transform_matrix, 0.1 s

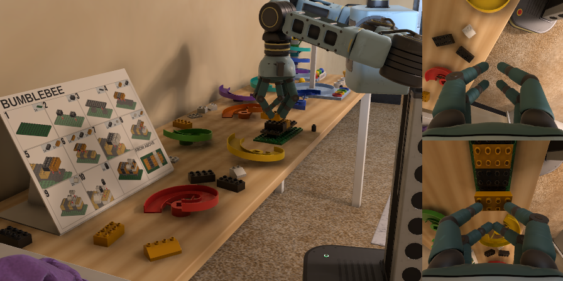R 348 42 111, 5 14 -99, -95 31 0, 34, tips 19 -24 131, 19 27 131, -19 7 126, -19 -7 126. L 308 392 190, -1 0 -100, -97 -26 1, 13, tips 18 15 131, 19 -14 131, -19 -14 131, -19 14 131. Base. Camera 231 1601 492, 18 -94 -30, -98 -19 0
right matrix: -0.309 -0.950 0.046 0.348 -0.940 0.312 0.137 0.042 -0.145 -0.001 -0.989 0.111; gripper: 0.034; thumb: 0.019 -0.024 0.131; index: 0.019 0.027 0.131; middle: -0.019 0.007 0.126; ring: -0.019 -0.007 0.126
left matrix: 0.259 -0.966 -0.010 0.308 -0.966 -0.259 0.002 0.392 -0.004 0.009 -1.000 0.190; gripper: 0.013; thumb: 0.018 0.015 0.131; index: 0.019 -0.014 0.131; middle: -0.019 -0.014 0.131; ring: -0.019 0.014 0.131
base: 0.000 0.000 0.000

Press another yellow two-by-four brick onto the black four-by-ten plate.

right matrix: -0.310 -0.950 0.042 0.347 -0.939 0.313 0.144 0.042 -0.150 0.006 -0.989 0.100; gripper: 0.020; thumb: 0.019 -0.012 0.128; index: 0.019 0.008 0.126; middle: -0.019 0.008 0.127; ring: -0.019 -0.008 0.127
left matrix: 0.259 -0.966 -0.009 0.308 -0.966 -0.259 0.003 0.391 -0.005 0.008 -1.000 0.190; thumb: 0.018 0.015 0.132; index: 0.019 -0.014 0.130; ring: -0.019 0.015 0.132
